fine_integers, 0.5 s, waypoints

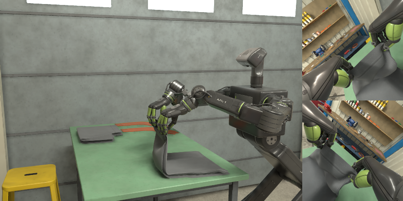R 599 17 999, 19 11 -98, 95 24 21, 0, tips 19 47 121, 26 57 126, 4 55 125, -12 49 122, -27 52 110. L 599 161 999, 21 -10 -97, -96 19 -22, 0, tips 8 -49 120, 23 -54 126, 2 -60 127, -13 -49 122, -28 -51 109. Base. Camera 1001 1314 1329, -28 -95 -16, -96 28 0
59942,1688,99874,18680,24048,3136,0,1937,4724,12118,2624,5654,12594,448,5473,12516,-1249,4928,12157,-2723,5163,10962,59888,16128,99861,-19100,23444,-3136,0,843,-4915,11980,2279,-5394,12562,228,-5971,12750,-1260,-4887,12199,-2756,-5054,10949,0,0,0

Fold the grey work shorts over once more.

60009,1645,99807,18704,24036,3058,0,1950,7214,10699,1944,3665,11667,435,4588,12041,-1250,5058,12158,-2748,5302,10963,59931,16147,99776,-19117,23456,-3101,0,1876,-7255,10685,1973,-3486,11672,441,-4377,11951,-1260,-4880,12200,-2744,-5097,10949,-13415,-477,20
